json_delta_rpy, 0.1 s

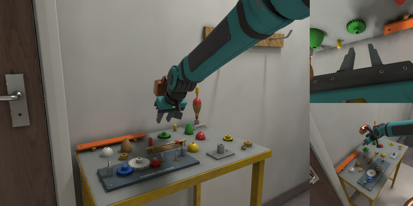R 721 307 79, 57 30 -77, -47 88 0, 35. Camera -78 287 289, 98 7 -17, 6 -100 -2

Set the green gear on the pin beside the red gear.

{"arm": {"position": {"x": 0.2, "y": -0.2, "z": -0.8}}}
